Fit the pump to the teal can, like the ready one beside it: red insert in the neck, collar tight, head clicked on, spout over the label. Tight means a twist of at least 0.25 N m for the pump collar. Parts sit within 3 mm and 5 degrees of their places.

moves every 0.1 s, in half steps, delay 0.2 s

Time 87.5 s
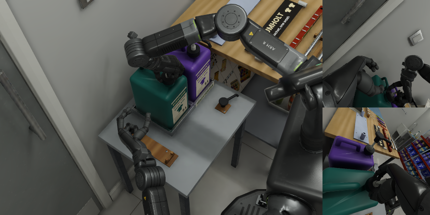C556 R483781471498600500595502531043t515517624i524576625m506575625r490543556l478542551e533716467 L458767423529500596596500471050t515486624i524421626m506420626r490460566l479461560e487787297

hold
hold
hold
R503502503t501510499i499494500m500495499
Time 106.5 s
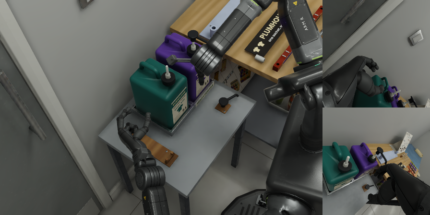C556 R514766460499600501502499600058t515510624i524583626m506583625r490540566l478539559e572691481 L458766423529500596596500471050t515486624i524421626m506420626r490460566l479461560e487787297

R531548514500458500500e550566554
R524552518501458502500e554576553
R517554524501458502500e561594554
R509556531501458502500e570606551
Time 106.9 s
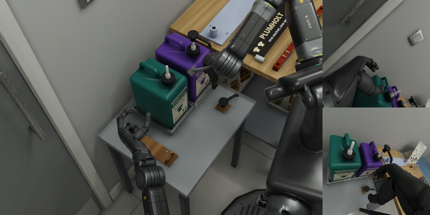C556 R521776462499600500474500597058t515510624i524583626m506583625r490540566l478539559e582703491 L458766423529500596596500471050t515486624i524421626m506420626r490460566l479461560e487787297

R506558536501456502500e579606538
R508562537501456502500e589602527
R515562533501458502500e597592514 Le499500498
R523562531501458502500
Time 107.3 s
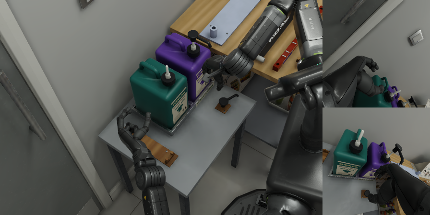C556 R523787468498600500447499585058t515510624i524583626m506583625r490540566l478539559e596723499 L458766423529500596596500471050t515486624i524421626m506420626r490460566l479461560e487787297

R530560525501456502500
R534558518501456502500
R535556513501456502500
R534556511501458502500
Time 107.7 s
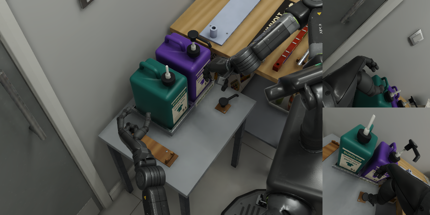C556 R527799474498600499425499567058t515510624i524583626m506583625r490540566l478539559e615736498 L458766423529500596596500471050t515486624i524421626m506420626r490460566l479461560e487787297

R530556517501458502500
R524560520501458502500
R519570522501462502500
R513580517501470502500
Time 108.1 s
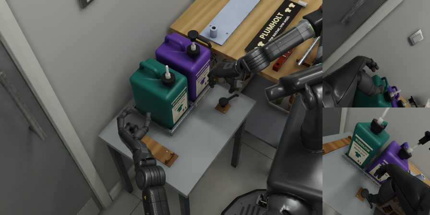C556 R533811477497600499410498543058t515510624i524583626m506583625r490540566l478539559e629741493 L459766423529500596596500471050t515486624i524421626m506420626r490460566l479461560e487787297

R507578509501482502500
R502564501
R501536498
hold
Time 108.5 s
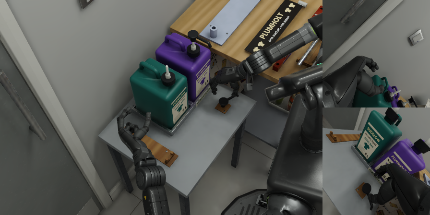C556 R535825480497600498404497527058t515510624i524583626m506583625r490540566l478539559e627741494 L459766423529500596596500471050t515486624i524421626m506420626r490460566l479461560e487787297

R499498498500500500500
R499496498
hold
hold
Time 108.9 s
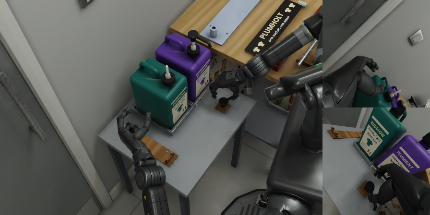C556 R536829480497600498404497526058t515510624i524583626m506583625r490540566l478539559e625741495 L459766423529500596596500471050t515486624i524421626m506420626r490460566l479461560e487787297

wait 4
R499496496
hold
hold
hold
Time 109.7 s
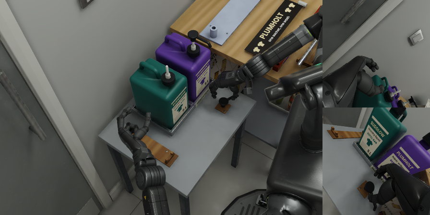C556 R535829480497600498404497526058t515510624i524583626m506583625r490540566l478539559e625741495 L459766423529500596596500471050t515486624i524421626m506420626r490460566l479461560e487787297

R502516499
R502532499
R504544499
R501538498
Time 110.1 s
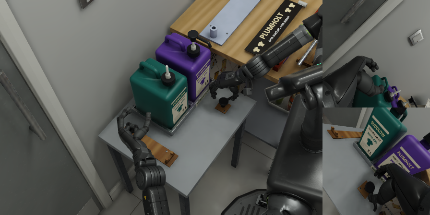C556 R535832480497600498404497526058t515510624i524583626m506583625r490540566l478539559e623741496 L459766423529500596596500471050t515486624i524421626m506420626r490460566l479461560e487787297

R501524498e487506504
Re498506501
hold
hold
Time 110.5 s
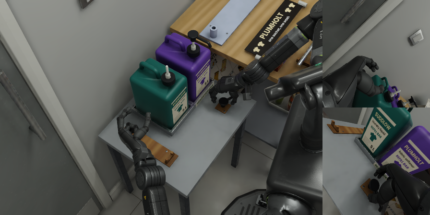C556 R536837480497600498404498526058t515510624i524583626m506583625r490540566l478539559e620742497 L458767423529500596596500471050t515486624i524421626m506420626r490460566l479461560e487787297

hold
R499498498t500506500i500495500m500495500
Rt500511500i500489500m500489500
Rt500512500i500489500m500488500
Rt500504500i500498500m500499500
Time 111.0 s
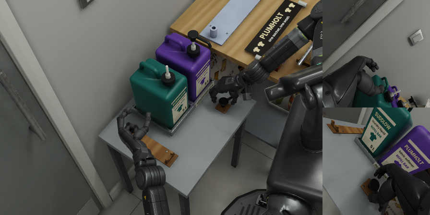C556 R535837480497600498404497526052t515513624i524580626m506580625r490540566l478539559e620742497 L458766423529500596596500471050t515486624i524421626m506420626r490460566l479461560e487787297

Rt500499500i500498500m500499500
Rt500502499i500497499m500498499
Rt501509499i500493499m500493499r500501498l501501498
Rt501515497i499491498m500492498r500500497
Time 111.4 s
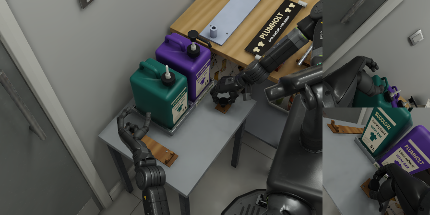C556 R536837480497600498404497526039t515520624i524573626m506574625r490540566l478539559e620742497 L458766423529500596596500471050t515486624i524421626m506420626r490460566l479461560e487787297

R501486498r500500497l501501497
R499466498t501515497i499491498m500492498r500500497
R499444498500502500500r500500497l500500498
R496432495r500500497l500500498
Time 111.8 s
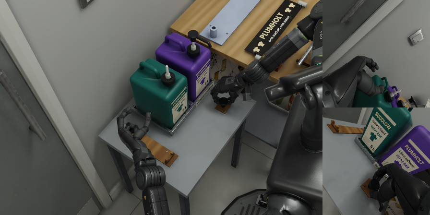C556 R536836480497600498404497526034t515522624i524570625m506571625r490540563l479540557e621742496 L458767423529500596596500471050t515486624i524421626m506420626r490460566l479461560e487787297

R490422488500508500500i499492499r500500497l500500498
R477410477500516500500t502514497i499493498m499494498l500501498
R468400467500522500500t502512498i499494499m499494499r500501497l500501498
R462396461500524500500t501510498m500495499l500501498
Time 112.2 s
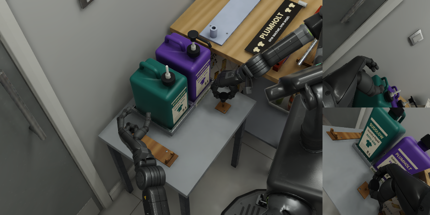C556 R534823479497600498405497530033t515522624i524569625m507571625r490540559l479540554e627741494 L459766423529500596596500471050t515486624i524421626m506420626r490460566l479461560e487787297

R460396461500526500500i499495499l500501498
R456396462500528500500t501509499m500496499r500501499
R455396465500528500500t501508499i499496499
R455394465500526500500m500497499r499502499
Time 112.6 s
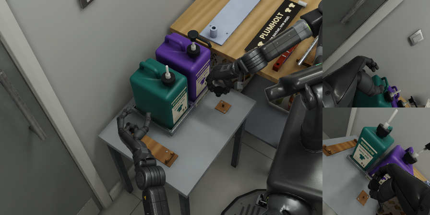C556 R527804472496600498411497545034t515521624i524570625m506571625r490541557l478542551e618739497 L458766423529500596596500471050t515486624i524421626m506420626r490460566l479461560e487787297

R458394462500526500500t500507498
R463394458500526500500t500507499r500501500
R465396458500528500500r500500501l501499501
R463396458500528500500t501511498i500495499m500495499e397428489 Le500500500
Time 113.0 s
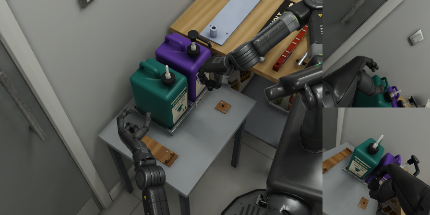C556 R518784466496600499420497560034t515521624i523570625m506571625r490543556l478542551e601732500 L458767423529500596596500471050t515486624i524421626m506420626r490460566l479461560e487787297

R456402469502532499500t501513498i500494499e400418478
R448412483502536499500r500501499l500501499e407426472
R442428500499540498500t501511498e414442468
R439444511500540500500t501509498i499495499e425458469
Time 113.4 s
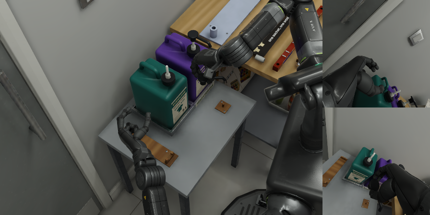C556 R511765459496600500434497575034t515521624i524570625m506571625r490543557l479541552e582718497 L458766423529500596596500471050t515486624i524421626m506420626r490460566l479461560e487787297

R439458521500540500500t500507499m500496499e436466470
R439468527500540500500t500505499i499497499m500497499r500499501l500499501e443464468
R438474532500540500500r500499502l501499502e448456463
R439478534500540500500r500499502e451452458
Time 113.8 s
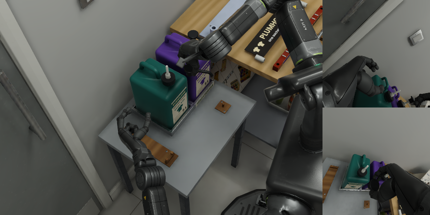C556 R499755462496600501456498590034t515521624i524570625m507571625r490543556l478542551e569710491 L458767423529500596596500471050t515486624i524421626m506420626r490460566l479461560e487787297

R441480533502540501500t501509499i500496500m500496499e450458456
R445486532502538501500t501513498i499494499m500495498e449472458
R457500524501528502500m500494498r500501499l500500499e458488470
R475520513500516500500t501510498i499495499m500495498r500501498
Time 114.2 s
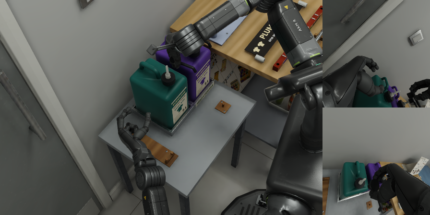C556 R487751469497600502481498598034t515521624i524569626m507570625r490542558l479541553e560702483 L458767423529500596596500471050t515486624i524421626m506420626r490460566l479461560e487787297

R493528504t501508498i500496499m500496499
Rt501507499
R504504499501500502500i500497499m500497499r499500500
Rt501510499i499496500m499496499
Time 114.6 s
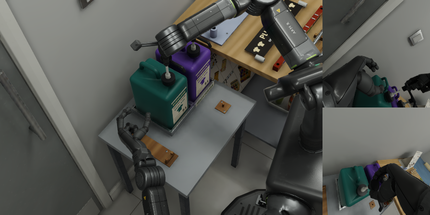C556 R482755471498600502491498600034t515521624i524569625m507570625r490543557l478541552e556703481 L458766423529500596596500471050t515486624i524421626m506420626r490460566l479461560e487787297

Rt501511498i499496499
Ri499495499
Rt500507499i499496499m500496499
Rt500506499
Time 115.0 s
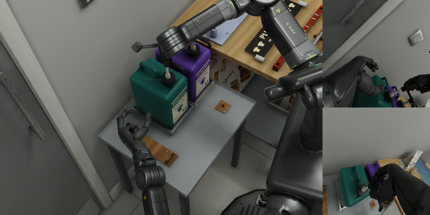C556 R482755471497600502492497600034t515521624i524570626m506571625r490543557l478541552e556703481 L458766423529500596596500471050t515486624i524421626m506420626r490460566l479461560e487787297

R502496499m500497499r500500501l500500501
Rt500506499r500499501
Rr500499501
Rt500508499
Rm500496499
R502498499
Rt501507499
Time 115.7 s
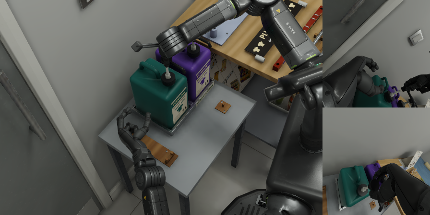C556 R482755471497600502492497600034t515521624i523570625m506571625r490542558l478541553e556703481 L458766423529500596596500471050t515486624i524421626m506420626r490460566l479461560e487787297

hold
Rt500506499i500497500m500497499
hold
Rr500500501l501500501
R502500499t500504499i500498499m501498499l501499501
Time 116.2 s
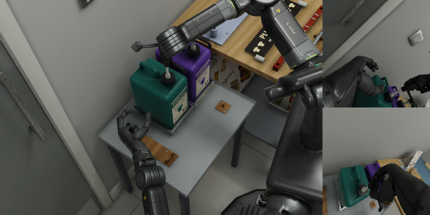C556 R482755471497600502492497600035t515521625i524570626m506571625r490542558l478541553e556703481 L458766423529500596596500471050t515486624i524421626m506420626r490460566l479461560e487787297

R501504502498504494500r500500502l501499502
R499508504495508489500t500503500m500498500r500499502
R497508503t501508499i499497500m500497500
R498506501t501513498i499495499m500494499
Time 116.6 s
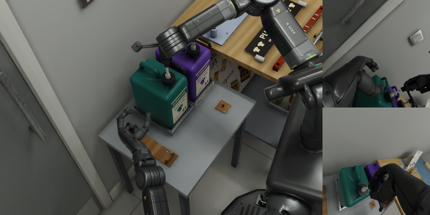C556 R482756472499600502493498600035t514520624i524570625m507571625r490541560l479540554e555704481 L458766423529500596596500471050t515486624i524421626m506420626r490460566l479461560e487787297

R501504498t501515497i499493499m500493498r500501498l500501498
R504502499500500500500t501511498i499494499m500494498
R504502499t501508498i500496499m500496498r500501497l500501498
R502502499t501506499i500497499m500497499
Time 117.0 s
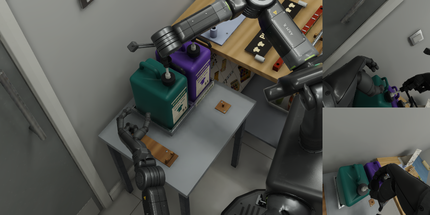C556 R482757472502600500495500600034t515521624i524569626m507571626r490541560l478541554e554704480 L458766423529500596596500471050t515486624i524421626m506420626r490460566l479461560e487787297

Rt501505499i500498499r500501500
R502502499t501507499i499497499r500500501l501499501
Rt501510498i499495499m499495498l501500500
Rt501512498m499494498r500500499
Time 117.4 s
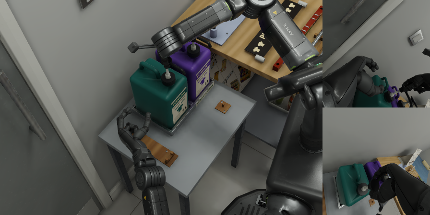C556 R482758472502600500495500600035t515521624i524570625m507571625r490542558l478541553e554705481 L458767423529500596596500471050t515486624i524421626m506420626r490460566l479461560e487787297

Rt501513498i499494499r500501498l500501499
Rt501514497m500494498l500501498
Rr500501498
Rt501512498
hold
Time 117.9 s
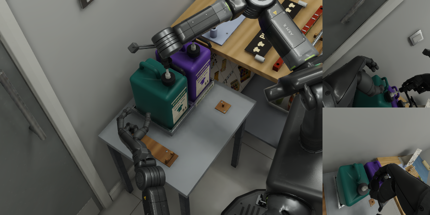C556 R482758472502600500495500600033t515521624i524569625m506570625r490543556l478542551e554705481 L458766423529500596596500471050t515486624i524421626m506420626r490460566l479461560e487787297

hold
Rt501521495i499490498m500490497r500499501l500499501
Rt503535488i498483495m500484494
Rt504542483i498479493m499480492
Rr499501500
R502500499i497479493m499480491r499501499l500501499
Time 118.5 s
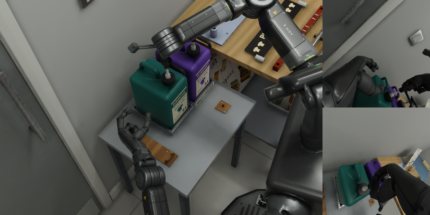C556 R482758472502600500495500600032t515522624i524568625m507570625r490542557l478541552e554705481 L458766423529500596596500471050t515486624i524421626m506420626r490460566l479461560e487787297

R502506499
R502512499t506541483
R502516499
R502520499
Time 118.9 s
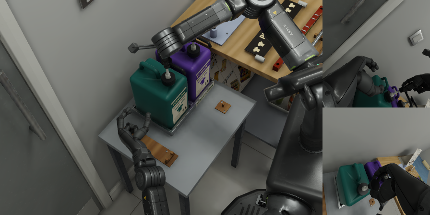C556 R482759472502600500495500600031t514523624i525568625m506570625r489543556l478542551e554705481 L458766423529500596596500471050t515486624i524421626m506420626r490460566l479461560e487787297

R502520499
R502522501
R502526501
R502528501
